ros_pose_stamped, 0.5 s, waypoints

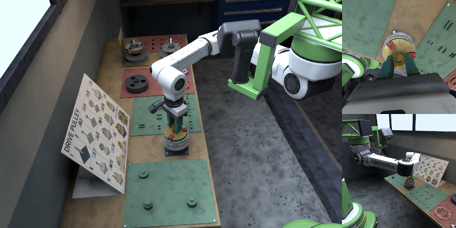R 679 224 123, 0 -1 -100, 100 -8 0, 33. Base. Camera 110 757 914, 54 -49 -68, -70 -72 -4
pose: {position: {x: 0.6791, y: 0.2238, z: 0.1232}, orientation: {x: 0.736, y: 0.677, z: -0.002, w: 0.002}}
gripper: {position: 0.0326}
base: {forward: 0.0000, left: 0.0000, turn_left: 0.000}

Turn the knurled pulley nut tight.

pose: {position: {x: 0.6793, y: 0.2238, z: 0.1228}, orientation: {x: 0.984, y: 0.177, z: 0.000, w: 0.000}}
gripper: {position: 0.0265}
base: {forward: 0.0001, left: 0.0000, turn_left: 0.000}
